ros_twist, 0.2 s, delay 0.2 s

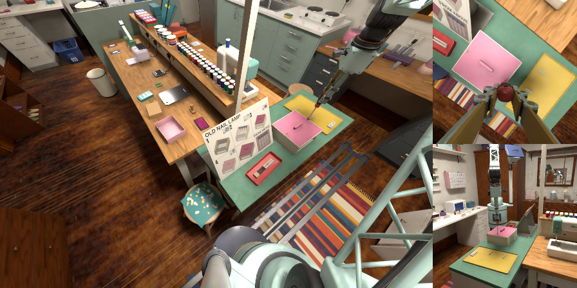R 861 62 1072, 0 0 -100, 100 7 0, 31. Base. Camera 40 245 1565, 48 27 -83, 50 -87 0

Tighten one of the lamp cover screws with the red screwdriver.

twist: {linear: {x: -0.001, y: 0.000, z: 0.005}, angular: {x: 0.00, y: 0.00, z: -1.54}}
gripper: {position: 0.000}
cmd_vel: {linear: {x: 0.000, y: 0.000}, angular: {z: 0.00}}
